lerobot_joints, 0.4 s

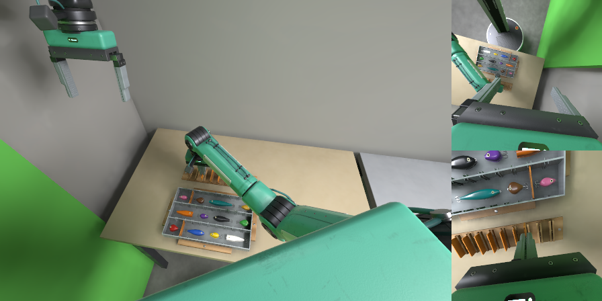R joints 29 0 -26 73 13 -99 53, 621 -90 912, 0 1 -100, 47 89 1, 1. L joints 132 15 -131 83 140 -89 22, 583 116 1379, -24 14 -96, 41 91 2, 110. Torso joints 862. Base. Head -19 50. Camera 130 -25 1648, 60 -21 -77, -32 -95 0
{"right_j1.pos": 29.2, "right_j2.pos": 0.5, "right_j3.pos": -26.4, "right_j4.pos": 73.2, "right_j5.pos": 13.2, "right_j6.pos": -99.0, "right_j7.pos": 53.1, "right_grip.pos": 1, "left_j1.pos": 131.9, "left_j2.pos": 14.9, "left_j3.pos": -131.0, "left_j4.pos": 83.3, "left_j5.pos": 140.0, "left_j6.pos": -89.0, "left_j7.pos": 21.8, "left_grip.pos": 100, "t1.pos": 862.2, "forward.pos": 0.0, "left.pos": 0.0, "turn_left.pos": 0.0, "pan.pos": -18.9, "tilt.pos": 50.4}

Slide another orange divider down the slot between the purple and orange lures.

{"right_j1.pos": 19.2, "right_j2.pos": -0.6, "right_j3.pos": -31.5, "right_j4.pos": 88.1, "right_j5.pos": 9.8, "right_j6.pos": -104.9, "right_j7.pos": 61.0, "right_grip.pos": 0, "left_j1.pos": 131.9, "left_j2.pos": 14.8, "left_j3.pos": -131.0, "left_j4.pos": 83.3, "left_j5.pos": 140.0, "left_j6.pos": -89.0, "left_j7.pos": 21.7, "left_grip.pos": 100, "t1.pos": 862.0, "forward.pos": 0.0, "left.pos": -0.1, "turn_left.pos": 0.0, "pan.pos": -19.0, "tilt.pos": 50.4}
